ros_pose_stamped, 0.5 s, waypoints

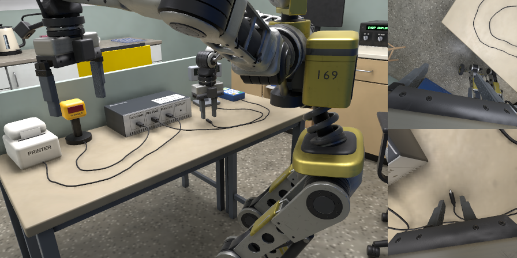R 351 -182 33, 0 0 -100, -65 -76 0, 36. L 353 441 276, 0 0 -100, 0 -100 0, 110. Base. Camera -106 884 443, 41 -83 -37, -91 -42 -5
right_pose: {position: {x: 0.3514, y: -0.1825, z: 0.0331}, orientation: {x: 0.939, y: -0.344, z: 0.000, w: 0.000}}
right_gripper: {position: 0.0357}
left_pose: {position: {x: 0.3527, y: 0.4411, z: 0.2755}, orientation: {x: 1.000, y: 0.000, z: 0.000, w: 0.000}}
left_gripper: {position: 0.1100}
base: {forward: 0.0000, left: 0.0000, turn_left: 0.000}

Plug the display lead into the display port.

right_pose: {position: {x: 0.3514, y: -0.1825, z: 0.0131}, orientation: {x: 0.939, y: -0.344, z: 0.000, w: 0.000}}
left_pose: {position: {x: 0.3523, y: 0.4412, z: 0.2751}, orientation: {x: 1.000, y: 0.000, z: 0.000, w: 0.000}}
base: {forward: -0.0006, left: 0.0000, turn_left: 0.000}
